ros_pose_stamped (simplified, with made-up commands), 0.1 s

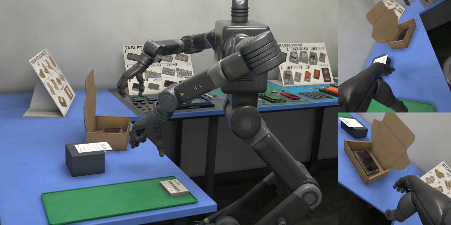R 424 -222 143, 0 0 -100, 91 42 0, 62, tips 15 8 124, 21 85 125, 4 85 125, -12 86 121, -27 88 109. L 328 346 101, 0 0 -100, -77 64 0, 96, tips 15 11 123, 23 -105 124, 6 -105 125, -10 -40 66, -21 -39 59. Base. Camera 290 1723 623, -2 -96 -28, -100 1 4
right_pose: {position: {x: 0.4236, y: -0.2216, z: 0.1429}, orientation: {x: -0.539, y: -0.842, z: 0.000, w: 0.000}}
right_gripper: {position: 0.0621}
right_thumb: {thumb_x: 0.0147, thumb_y: 0.0080, thumb_z: 0.1241}
right_index: {index_x: 0.0208, index_y: 0.0854, index_z: 0.1252}
right_middle: {middle_x: 0.0036, middle_y: 0.0849, middle_z: 0.1249}
right_ring: {ring_x: -0.0124, ring_y: 0.0859, ring_z: 0.1215}
right_little: {little_x: -0.0272, little_y: 0.0881, little_z: 0.1095}
left_pose: {position: {x: 0.3284, y: 0.3457, z: 0.1014}, orientation: {x: 0.424, y: -0.906, z: 0.001, w: 0.001}}
left_gripper: {position: 0.0960}
left_thumb: {thumb_x: 0.0151, thumb_y: 0.0110, thumb_z: 0.1234}
left_index: {index_x: 0.0234, index_y: -0.1052, index_z: 0.1245}
left_middle: {middle_x: 0.0061, middle_y: -0.1051, middle_z: 0.1252}
left_ring: {ring_x: -0.0097, ring_y: -0.0399, ring_z: 0.0662}
left_little: {little_x: -0.0214, little_y: -0.0395, little_z: 0.0592}
base: {forward: 0.0000, left: 0.0000, turn_left: 0.000}

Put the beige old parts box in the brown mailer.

right_pose: {position: {x: 0.4235, y: -0.2212, z: 0.1429}, orientation: {x: -0.539, y: -0.842, z: 0.000, w: 0.000}}
right_gripper: {position: 0.0618}
right_thumb: {thumb_x: 0.0148, thumb_y: 0.0081, thumb_z: 0.1242}
right_index: {index_x: 0.0207, index_y: 0.0856, index_z: 0.1252}
right_middle: {middle_x: 0.0036, middle_y: 0.0850, middle_z: 0.1250}
right_ring: {ring_x: -0.0123, ring_y: 0.0854, ring_z: 0.1215}
left_pose: {position: {x: 0.3050, y: 0.3731, z: 0.1001}, orientation: {x: 0.365, y: -0.931, z: 0.001, w: 0.001}}
left_thumb: {thumb_x: 0.0151, thumb_y: 0.0111, thumb_z: 0.1236}
left_index: {index_x: 0.0235, index_y: -0.1047, index_z: 0.1245}
left_middle: {middle_x: 0.0061, middle_y: -0.1053, middle_z: 0.1251}
left_ring: {ring_x: -0.0097, ring_y: -0.0399, ring_z: 0.0659}
left_little: {little_x: -0.0207, little_y: -0.0395, little_z: 0.0585}
base: {forward: 0.0001, left: 0.0000, turn_left: 0.000}
